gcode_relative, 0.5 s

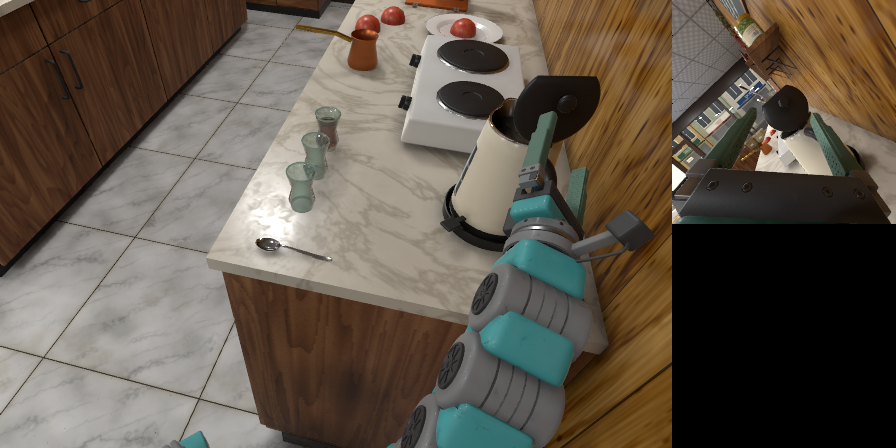R -58 -613 1185, 54 -83 14, -51 -46 -72, 80. Camera -268 -149 1489, 57 -38 -72, -52 -85 4

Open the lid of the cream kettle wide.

G91 G1 X-1.2 Y1.5 Z-0.2 A0.1 B0.3 C0.3 S80.0
